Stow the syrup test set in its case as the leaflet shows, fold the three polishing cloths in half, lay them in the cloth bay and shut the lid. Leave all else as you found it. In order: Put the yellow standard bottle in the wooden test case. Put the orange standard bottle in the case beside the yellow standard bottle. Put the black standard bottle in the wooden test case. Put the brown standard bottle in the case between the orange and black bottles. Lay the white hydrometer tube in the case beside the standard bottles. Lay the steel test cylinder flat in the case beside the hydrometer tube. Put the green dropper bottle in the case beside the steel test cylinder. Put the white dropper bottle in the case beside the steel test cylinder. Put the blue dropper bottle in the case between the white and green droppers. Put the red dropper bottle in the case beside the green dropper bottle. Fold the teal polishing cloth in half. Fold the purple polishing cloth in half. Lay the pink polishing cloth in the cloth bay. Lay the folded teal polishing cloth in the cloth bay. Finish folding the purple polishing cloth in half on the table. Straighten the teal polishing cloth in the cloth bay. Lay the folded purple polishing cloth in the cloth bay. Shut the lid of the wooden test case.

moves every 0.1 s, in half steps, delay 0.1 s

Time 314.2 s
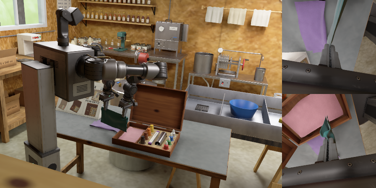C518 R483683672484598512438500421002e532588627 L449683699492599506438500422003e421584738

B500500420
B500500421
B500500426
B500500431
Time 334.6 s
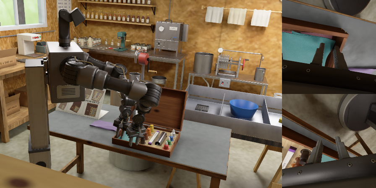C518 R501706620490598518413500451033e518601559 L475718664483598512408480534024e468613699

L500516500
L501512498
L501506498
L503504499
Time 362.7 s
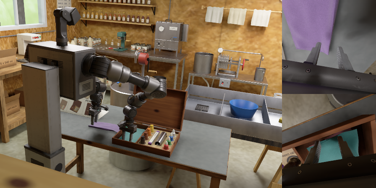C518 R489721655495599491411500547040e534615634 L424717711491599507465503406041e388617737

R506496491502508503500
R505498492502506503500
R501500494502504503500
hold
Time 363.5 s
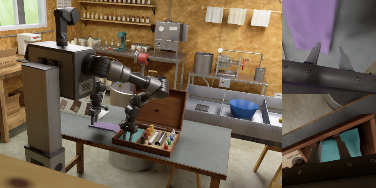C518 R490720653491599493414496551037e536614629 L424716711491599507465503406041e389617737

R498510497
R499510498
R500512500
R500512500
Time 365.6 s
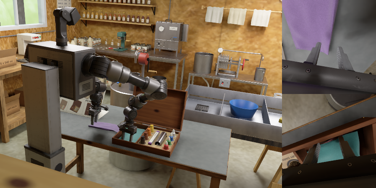C518 R488723653493599492412497547048e534616631 L424716711491599507465503406041e389617737

hold
R502502506
R502500503
R502498503
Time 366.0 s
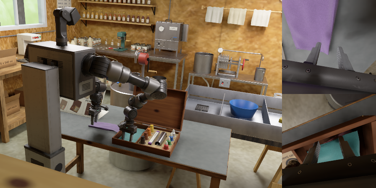C518 R489723654492599492412497547048e534616631 L424716711491599507465503406041e389617737

R501494502
R500490500500500500492
R501490497500508500500e505490497
R503494493501516502500e505492490
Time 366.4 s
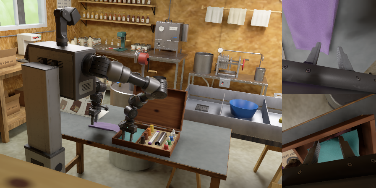C518 R489721655492599492412497547047e535616631 L424716711491599507465503406041e389617737

R505500492501514502497
hold
hold
R500500500
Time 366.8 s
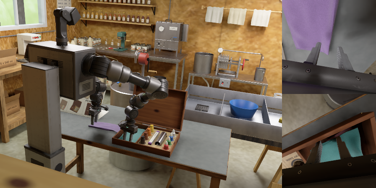C518 R490721654491599493416496553037e536614629 L424716711491599507465503406041e388616737

hold
hold
R498502497500498500500
R497504495500496500500
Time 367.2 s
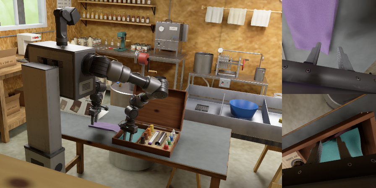C518 R490721654491599493416496553037e536614629 L424716711491599507465503406041e389616737

R497506495500496500500
R499506498
R500508500
R500510500
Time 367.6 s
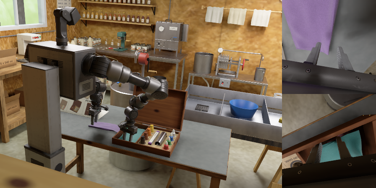C518 R489722653491599493414496552037e535615629 L424716711491599507465503406041e389616737

hold
R500504500500500500503
R498504501500498500500
R496504500500494500507
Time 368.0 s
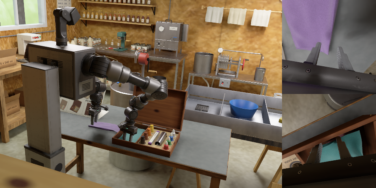C518 R489723653491599493414496552037e535616629 L424716711491599507465503406041e389616737

R496504500499494498500
R496504500499494498504
R496504500
R496504500498496501500
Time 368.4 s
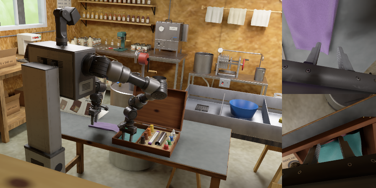C518 R488723653493599493413497548047e535616630 L424716711491599507465503406041e389616737

R496504500498496501500
hold
hold
R496504500500498500504
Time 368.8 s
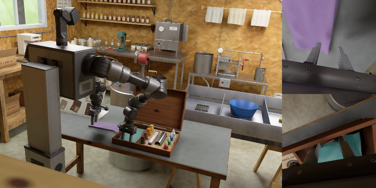C518 R488723653493599492412497547047e534616631 L424716711491599507465503406041e389616737

R496504500500496500508
R494504502
R496504500500496500504
R493504500
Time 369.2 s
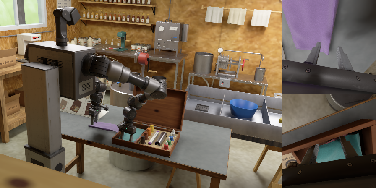C518 R487723653493599492411497545058e534616632 L424716711491599507465503406041e389616737

R494504499500496500505
R494504502
R494504502498496501504
R494504502
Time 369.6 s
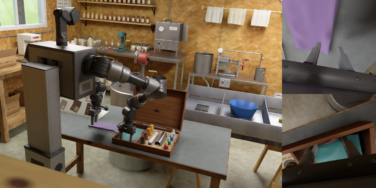C518 R487723653493599492410497544063e534617632 L424716711491599507465503406041e389616737

R494504502500498500504
R494504502500498500500
hold
R496504500500498500500
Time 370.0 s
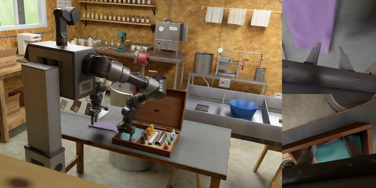C518 R486723654493599492409497542070e533617633 L424716711491599507465503406041e389616737

hold
R497504499
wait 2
R502504499
R503504498
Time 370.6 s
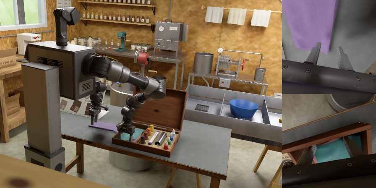C518 R485723654494599492409498541070e533617634 L424716711491599507465503406041e389616737

R507504496
R510504496
R511502495
R512500497
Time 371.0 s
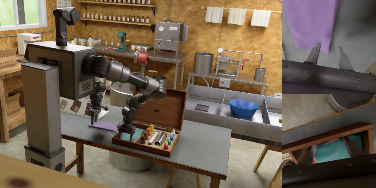C518 R486723654493599492409497541070e533617633 L424716711491599507465503406041e388616737

R511494498
R509486499
R506478501
R504472502
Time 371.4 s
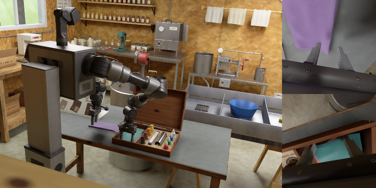C518 R488721653493599492409497541071e534616632 L424716711491599507465503406041e389616737

R499470503
R501468502
R501468502e505476508
R502470503
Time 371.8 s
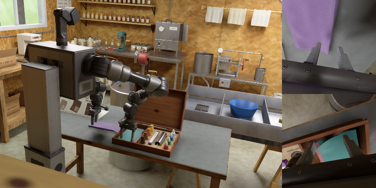C518 R489715654493599492409497541071e536612631 L424716711491599507465503406041e389616737

R500476504
R501482502
R500490500
hold
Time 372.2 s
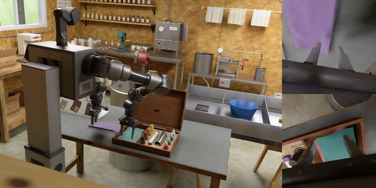C518 R489711654493599492409497541071e537608632 L424716711491599507465503406041e389617737

hold
hold
R496500505500494500497
R490498511502490499493
R485494521503480498500
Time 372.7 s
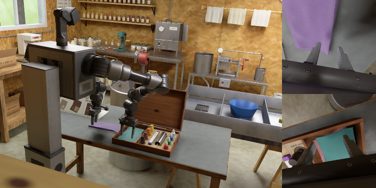C518 R489711655494599492408497539066e537608632 L424716711491599507465503406041e389617737

R479490530505474497494
R474488538507468496500
R471488540510466496494
R471488540510464496500
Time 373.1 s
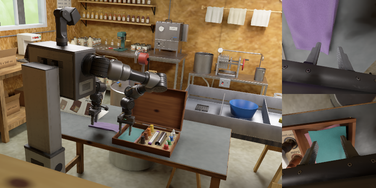C518 R484709661497600495402498522052e534608639 L424716711491599507465503406041e389617737

R472490539508462497500
R477494538508462497500
R480498536507464500496e483494532
R482500535506464501500
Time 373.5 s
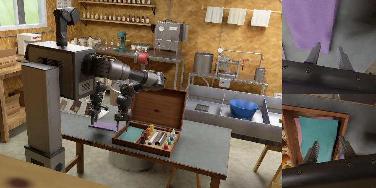C518 R479707668500600500400500496048e530608647 L424716711491599507465503406041e389617737

R484500534504464502500
R484502534505462504500
R484504534507462503500
R484504534507464503500
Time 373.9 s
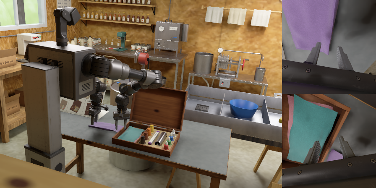C518 R476707675497600503404498471048e528607652 L424716711491599507465503406041e389617737

R484504534507464503497
R485502533505464504500
R485502533505462504495
R485502533504462502500
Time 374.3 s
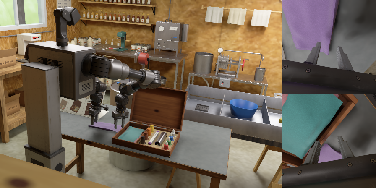C518 R473708681494600506413498450045e526608655 L424716711491599507465503406041e389617737

R484502534506464501500e485496521
R484502534507464503500e485492521
R483502532505464504500
R485504533505464504500
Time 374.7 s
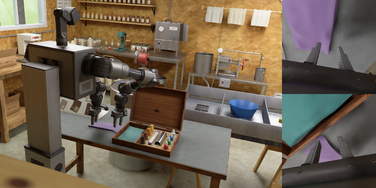C518 R470709689490599507431499427043e523607659 L424716711491599507465503406041e389616737

R486506530507466503497
R489516528507468503500 L500504500
R489524524506470501497 L501508502
R491534520506474501500 L501510502
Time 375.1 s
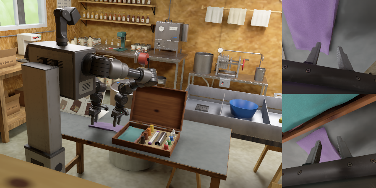C518 R467711695486599508450500414040e520607662 L424717711491599507465503406041e388617737

R492538517506478501500 L501512502
R496540512506482501500 L501514502
R496534509504486502500 L501516502
R498526504 L501516502
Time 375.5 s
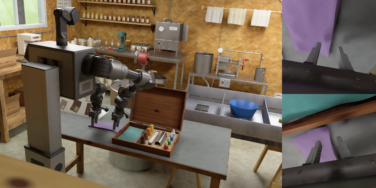C518 R466718698484598509463503407040e517611663 L424720711491599506465503406041e389618736

R499522503 L500518500
R498520501502500499500 L500518500
R500520500 L500520500
R502518499 L500518500
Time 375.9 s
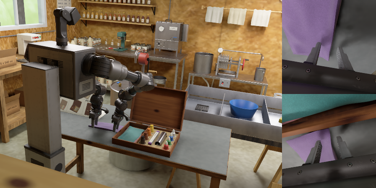C518 R466723698484598510465503406040e516615663 L425723711491599507465503406041e389620735

R502516499 L499516498
R500512500e496500505 L500512500
R497508499e496500505 L500508500
hold
